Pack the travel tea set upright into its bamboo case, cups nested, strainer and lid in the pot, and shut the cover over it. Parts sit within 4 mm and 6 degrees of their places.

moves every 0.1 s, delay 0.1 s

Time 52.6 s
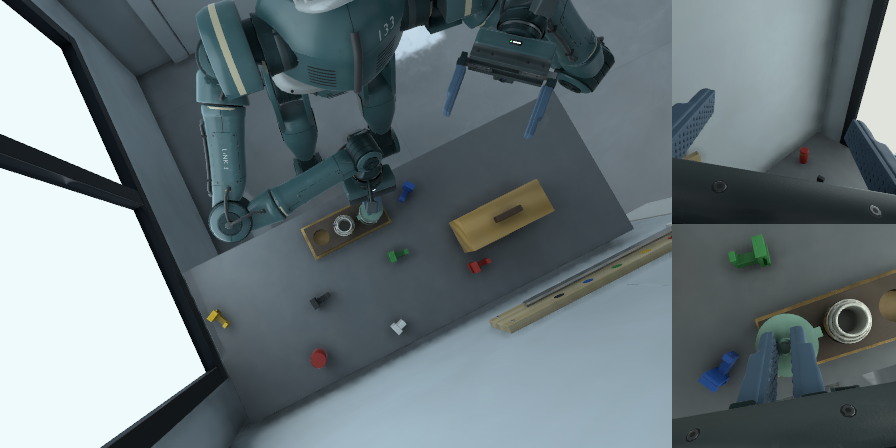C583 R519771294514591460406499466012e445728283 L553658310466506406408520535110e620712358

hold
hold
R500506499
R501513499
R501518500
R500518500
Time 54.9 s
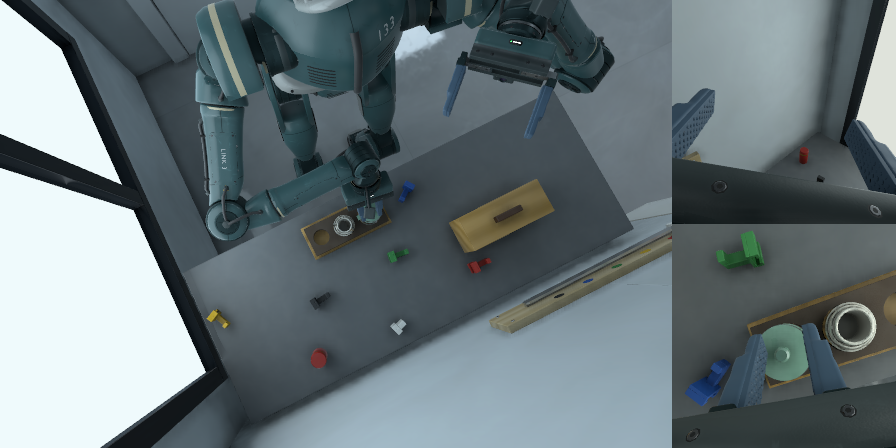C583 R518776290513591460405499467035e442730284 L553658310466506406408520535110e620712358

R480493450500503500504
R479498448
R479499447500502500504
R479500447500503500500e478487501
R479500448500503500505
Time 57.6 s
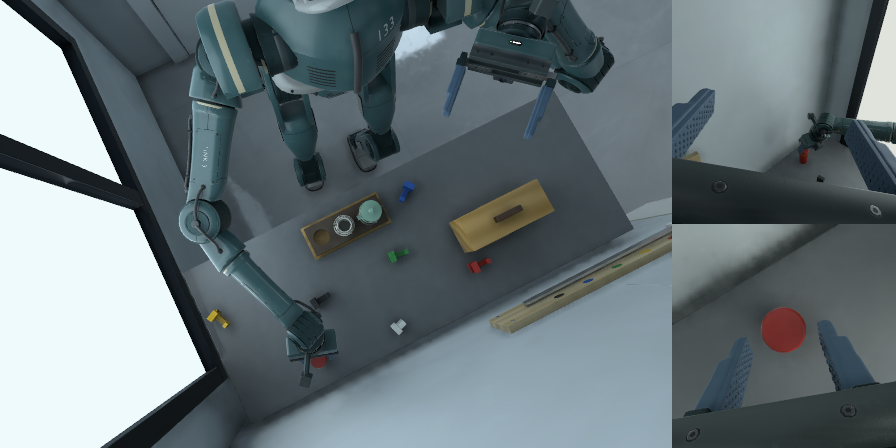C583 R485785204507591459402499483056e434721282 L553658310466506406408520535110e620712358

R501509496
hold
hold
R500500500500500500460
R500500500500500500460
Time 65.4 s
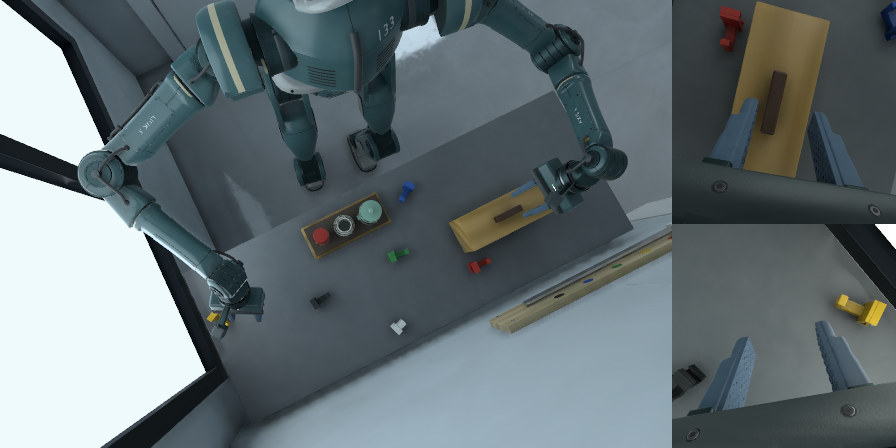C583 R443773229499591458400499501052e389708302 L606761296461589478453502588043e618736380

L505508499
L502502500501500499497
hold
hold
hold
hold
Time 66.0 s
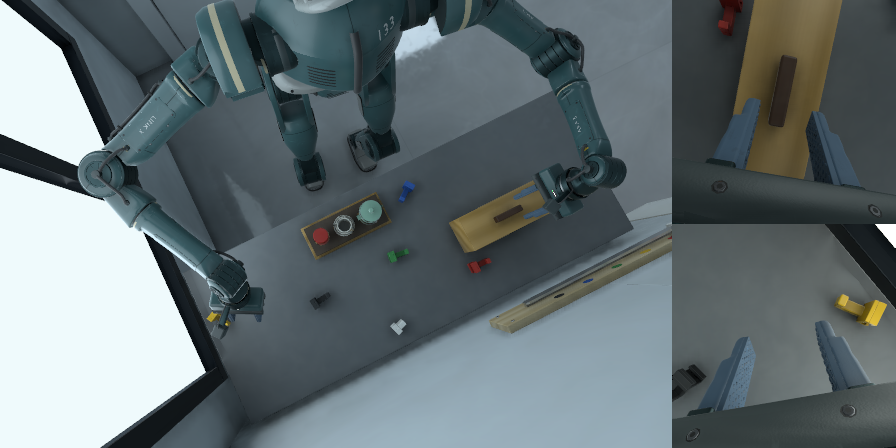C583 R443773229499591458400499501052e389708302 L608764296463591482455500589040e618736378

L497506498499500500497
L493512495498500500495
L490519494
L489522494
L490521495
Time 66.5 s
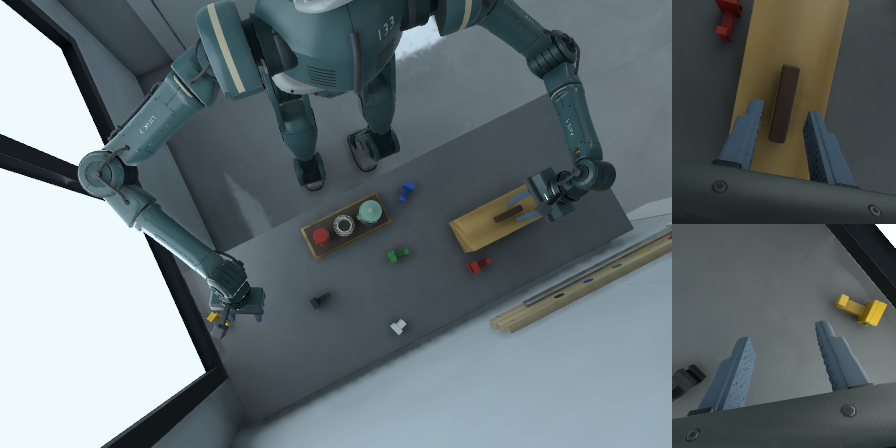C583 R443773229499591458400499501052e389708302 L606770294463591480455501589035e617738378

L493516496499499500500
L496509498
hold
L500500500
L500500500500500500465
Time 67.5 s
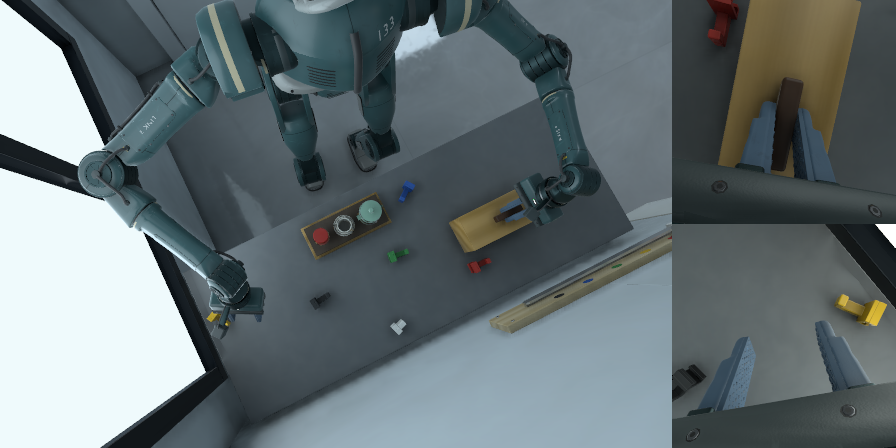C583 R443773229499591458400499501052e389708302 L603776292463591479454502589015e614741377

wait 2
L501493500
L500484500
L498469500
L494458501
L486452502
L477454502e507484491
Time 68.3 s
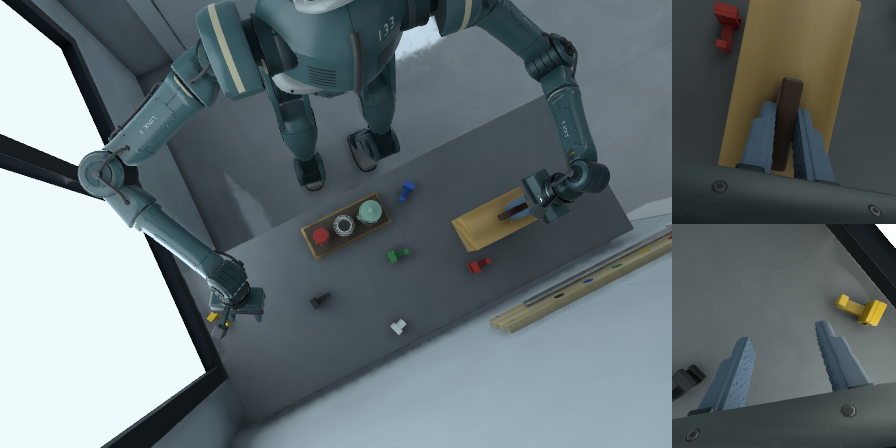C583 R443773229499591458400499501052e389708302 L602765293464591479454502589015e616738376

L466461503e506485491
L457470504e505486492
L451482505e500494491
L448490505
R500500500 L446496505
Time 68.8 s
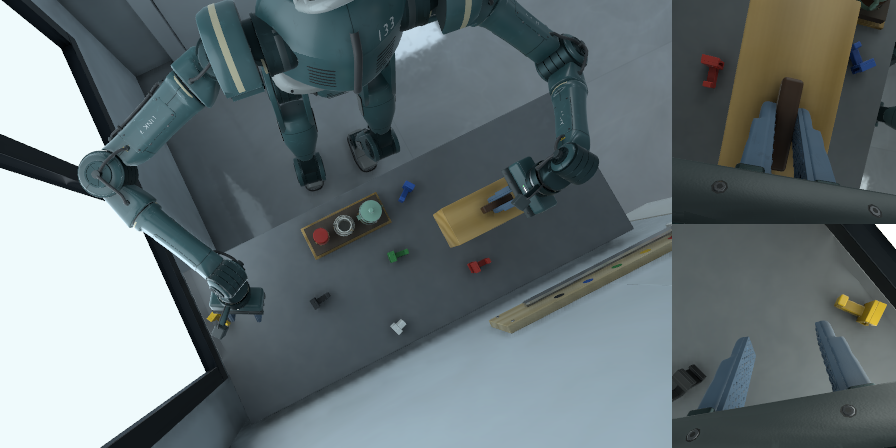C583 R443773229499591458400499501052e389708302 L584747294464591479454502589015e619731371

L446498505500501501500
L447499505
L447499505
L446499505
L446499505500500501500
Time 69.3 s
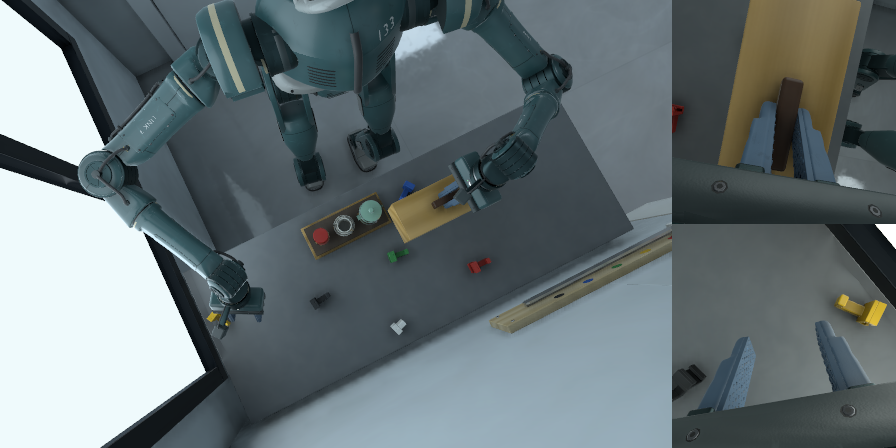C583 R443773229499591458400499501052e389708302 L555746297463591480454502589015e612736361

L447498505e481499473
L447498505e480497473
L447499505e474499471
L446499505e468503472
L447499505
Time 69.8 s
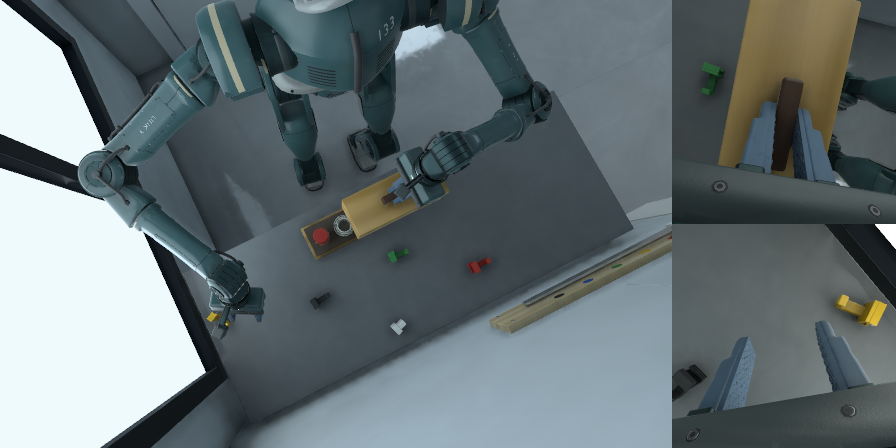C583 R443773229499591458400499501052e389708302 L527746299463591480454501589015e600736346

L447499505
L447500505
L448500505
L450501505
L455503505
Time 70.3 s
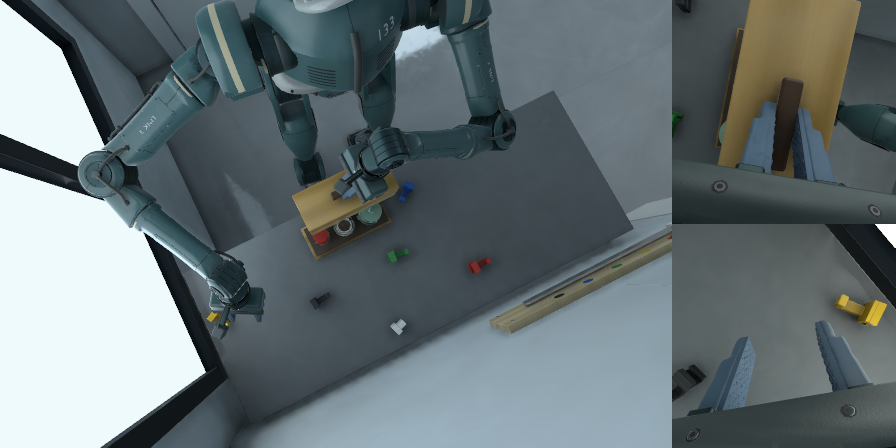C583 R443773229499591458400499501052e389707302 L499747301463591480454501589015e580736333

L467505503
L481506502e484505498
L492504501500500501500
hold
hold
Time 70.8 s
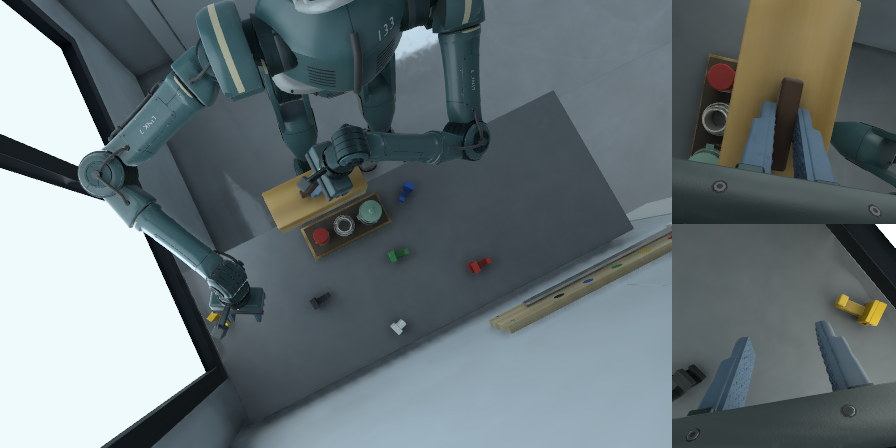C583 R443773229499591458400499501052e389708302 L484749302463591480454501589015e568737329

hold
L507499495
L514499489
L525500480
L534501473
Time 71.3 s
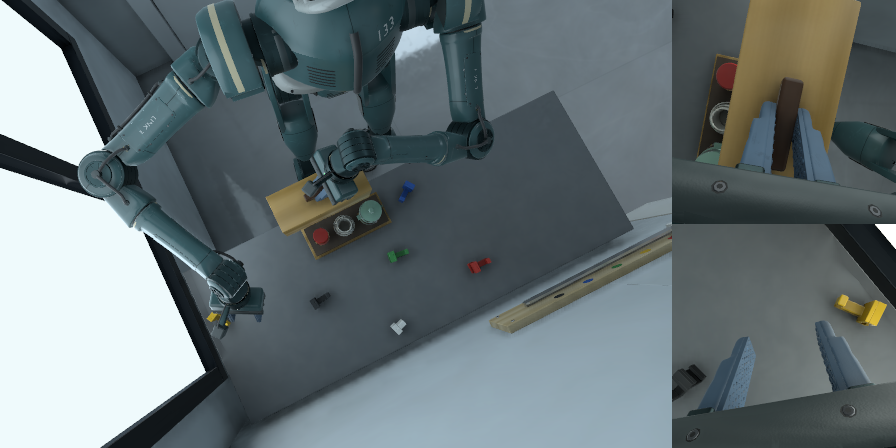C583 R443773229499591458400499501052e389708302 L487749299462590480455501589015e570737329

L537505470500500499500
L534511473
L521522483
L509532493
L501536499e501518514
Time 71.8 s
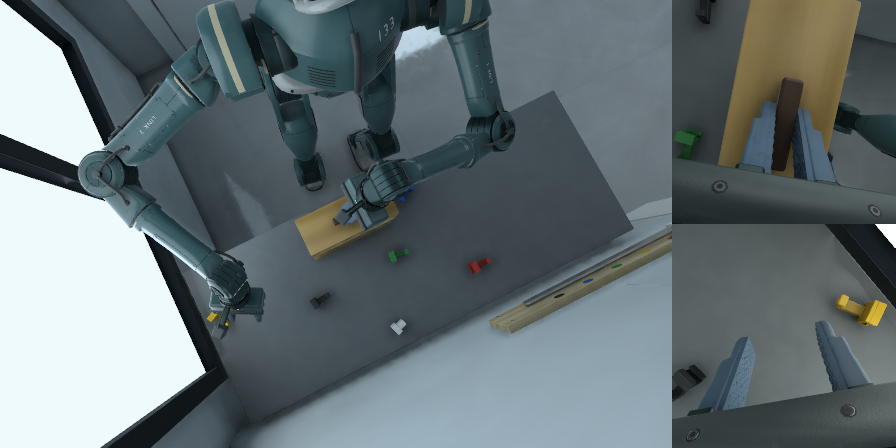C583 R443773229499591458400499501052e389708302 L503756287463591480455501589015e581737333

L500534500
L499527501
L500520501
L500515500
L500513500
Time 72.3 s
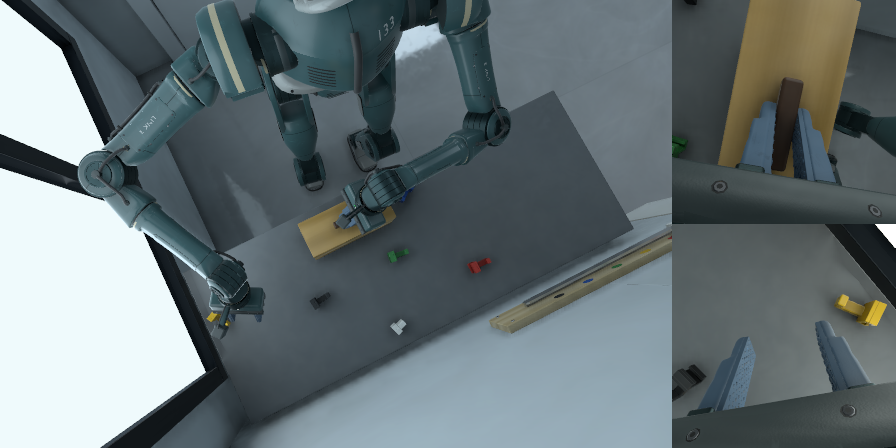C583 R443773229499591458400499501052e389708302 L503771287463591480454501589015e582744339

L501508500
hold
L500500500
hold
L500501500500500500512
hold
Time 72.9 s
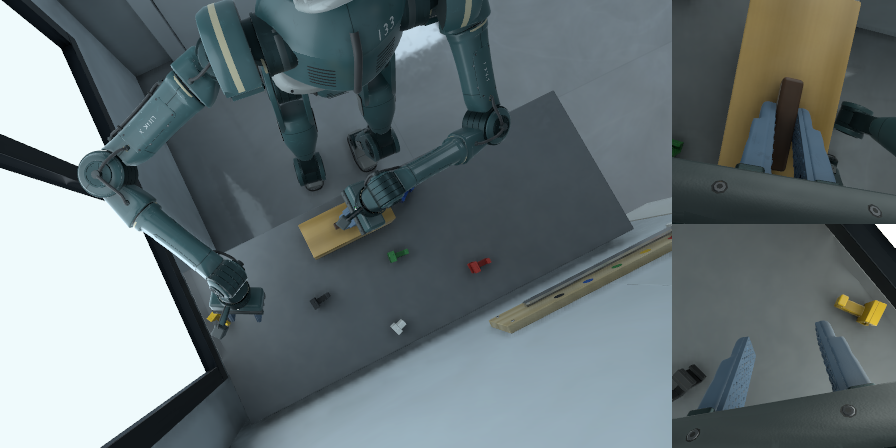C583 R443773229499591458400499501052e389708302 L503774287463591480454501589015e582745340

hold
hold
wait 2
L500492501500500500504
L502482502500500500516
L505469507
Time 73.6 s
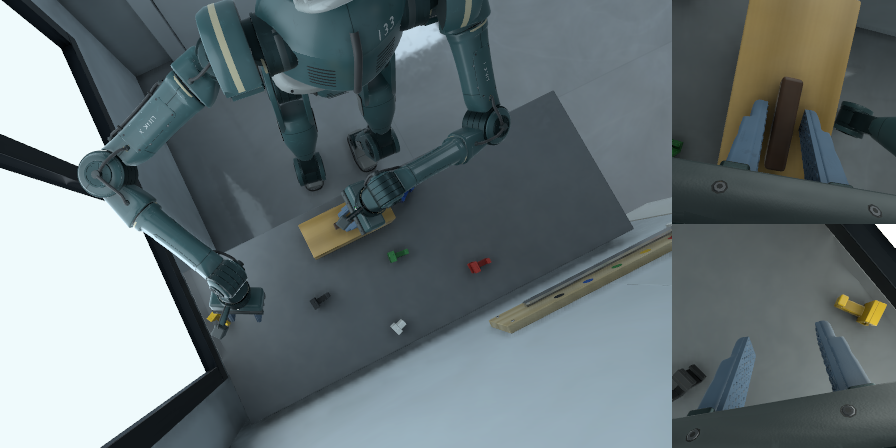C583 R443773229499591458400499501052e389708302 L503773287463591480454501589032e582745340

L509461515500500500516
L512462527
L515470535500500500508
L513480531
L509489521e507501505
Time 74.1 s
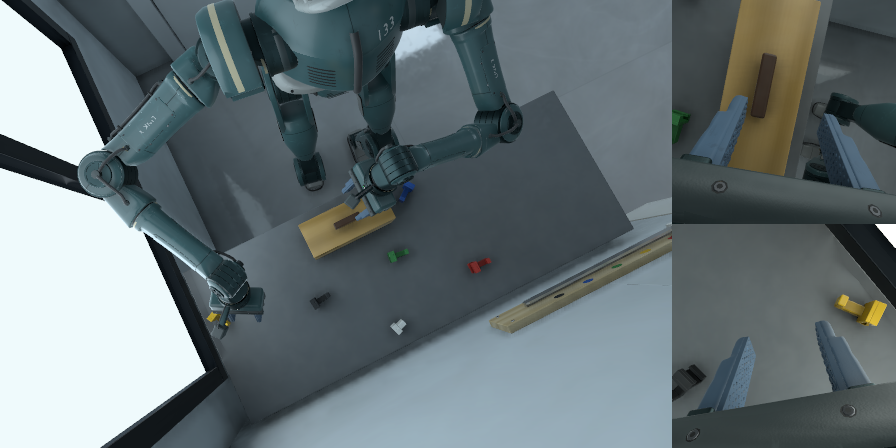C583 R443773229499591458400499501052e389708302 L508756297463591480454501589060e588740340

L504496510
hold
L500500500
hold
hold
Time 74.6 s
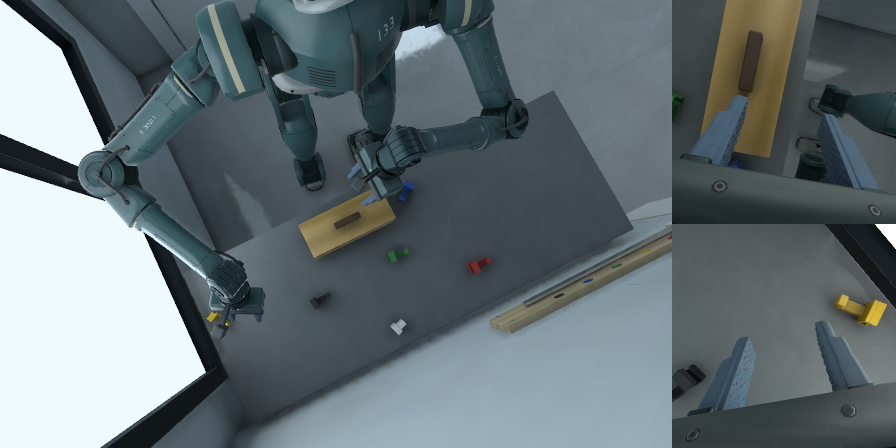C583 R443773229499591458400499501052e389708302 L510753303463591480454501589060e590740341

hold
hold
hold
hold
hold
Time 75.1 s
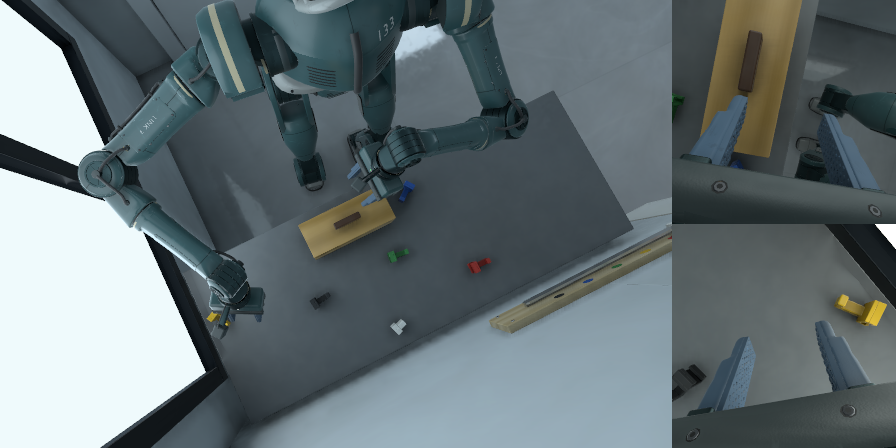C583 R443773229499591458400499501052e389708302 L510753303463591480454501589060e590740341

done
